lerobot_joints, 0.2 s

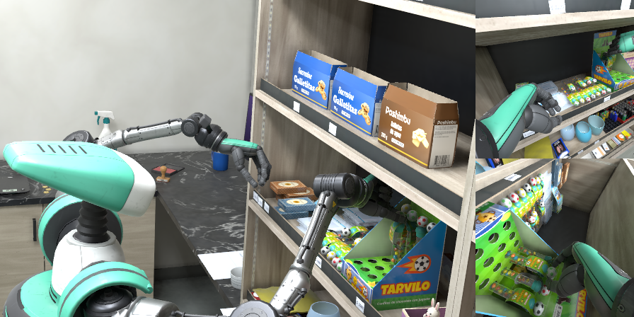R joints 103 46 -59 88 76 -60 -58, 638 -188 172, 88 -21 -43, 23 97 -2, 15, tips 15 26 125, 15 68 126, 7 44 67, -10 41 60, -22 40 55. L joints -9 109 43 113 117 -45 38, 472 196 124, 20 -56 -81, -95 10 -30, 5, tips 15 -37 125, 21 -57 125, 4 -57 125, -13 -57 122, -28 -60 109. Torso joints 302. Base. Camera -201 -1465 745, 33 89 -30, 94 -33 5
{"right_j1.pos": 102.6, "right_j2.pos": 46.3, "right_j3.pos": -59.5, "right_j4.pos": 88.0, "right_j5.pos": 75.5, "right_j6.pos": -60.2, "right_j7.pos": -57.6, "right_grip.pos": 16, "right_thumb_x.pos": 14.5, "right_thumb_y.pos": 26.0, "right_thumb_z.pos": 124.6, "right_index_x.pos": 15.0, "right_index_y.pos": 68.4, "right_index_z.pos": 125.7, "right_middle_x.pos": 6.6, "right_middle_y.pos": 44.0, "right_middle_z.pos": 67.3, "right_ring_x.pos": -10.2, "right_ring_y.pos": 40.6, "right_ring_z.pos": 60.5, "right_little_x.pos": -21.6, "right_little_y.pos": 39.8, "right_little_z.pos": 55.0, "left_j1.pos": -8.8, "left_j2.pos": 108.7, "left_j3.pos": 42.6, "left_j4.pos": 113.1, "left_j5.pos": 116.9, "left_j6.pos": -45.3, "left_j7.pos": 37.8, "left_grip.pos": 5, "left_thumb_x.pos": 14.7, "left_thumb_y.pos": -36.8, "left_thumb_z.pos": 124.5, "left_index_x.pos": 21.2, "left_index_y.pos": -57.1, "left_index_z.pos": 125.2, "left_middle_x.pos": 4.1, "left_middle_y.pos": -56.7, "left_middle_z.pos": 125.1, "left_ring_x.pos": -12.5, "left_ring_y.pos": -57.2, "left_ring_z.pos": 121.8, "left_little_x.pos": -27.8, "left_little_y.pos": -59.6, "left_little_z.pos": 109.4, "t1.pos": 302.3, "forward.pos": 0.0, "left.pos": 0.0, "turn_left.pos": 0.0}

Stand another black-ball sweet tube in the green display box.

{"right_j1.pos": 102.8, "right_j2.pos": 46.1, "right_j3.pos": -59.4, "right_j4.pos": 87.7, "right_j5.pos": 75.6, "right_j6.pos": -60.4, "right_j7.pos": -57.8, "right_grip.pos": 17, "right_thumb_x.pos": 14.7, "right_thumb_y.pos": 25.7, "right_thumb_z.pos": 124.7, "right_index_x.pos": 15.0, "right_index_y.pos": 68.3, "right_index_z.pos": 125.7, "right_middle_x.pos": 6.8, "right_middle_y.pos": 43.9, "right_middle_z.pos": 70.1, "right_ring_x.pos": -10.3, "right_ring_y.pos": 40.5, "right_ring_z.pos": 61.7, "right_little_x.pos": -21.6, "right_little_y.pos": 39.8, "right_little_z.pos": 56.9, "left_j1.pos": -8.8, "left_j2.pos": 108.7, "left_j3.pos": 42.6, "left_j4.pos": 113.1, "left_j5.pos": 116.9, "left_j6.pos": -45.3, "left_j7.pos": 37.8, "left_grip.pos": 6, "left_thumb_x.pos": 14.6, "left_thumb_y.pos": -36.7, "left_thumb_z.pos": 124.1, "left_index_x.pos": 21.2, "left_index_y.pos": -57.2, "left_index_z.pos": 125.2, "left_middle_x.pos": 4.1, "left_middle_y.pos": -56.9, "left_middle_z.pos": 125.2, "left_ring_x.pos": -12.5, "left_ring_y.pos": -57.1, "left_ring_z.pos": 121.8, "left_little_x.pos": -27.8, "left_little_y.pos": -59.4, "left_little_z.pos": 109.4, "t1.pos": 302.3, "forward.pos": -0.1, "left.pos": 0.0, "turn_left.pos": 0.0}
